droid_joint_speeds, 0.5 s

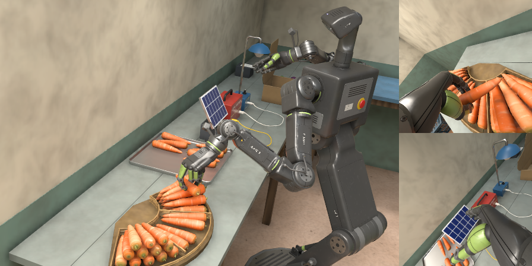R joints 82 33 -63 138 -133 91 -30, 415 10 389, 30 82 -49, 86 -45 -24, 96, tips 15 -12 123, 21 106 124, 4 106 125, -13 107 122, -28 104 102. L joints -38 24 79 120 26 -88 29, 74 668 153, -3 9 -100, -17 -98 -8, 26, tips 15 -26 124, 24 -66 126, 7 -69 125, -10 -42 57, -22 -41 51. Torso joints 463. Base. Camera -881 1528 915, 67 -62 -41, -64 -76 9

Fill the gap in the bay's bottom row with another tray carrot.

[0.00, 0.00, 0.00, 0.00, 0.01, 0.00, 0.00, 0.00, 0.000, 0.000, 0.000, 0.000, 0.000, 0.000, 0.000, 0.000, 0.000, 0.000, 0.000, 0.000, 0.000, 0.000, 0.000, 0.04, 0.23, -0.03, -0.45, -0.29, -0.27, 0.38, 0.88, 0.002, 0.002, 0.001, 0.000, 0.000, 0.000, -0.001, 0.002, -0.002, 0.000, -0.002, -0.002, 0.000, 0.000, 0.000, -0.001, 0.000, 0.000, 0.000]
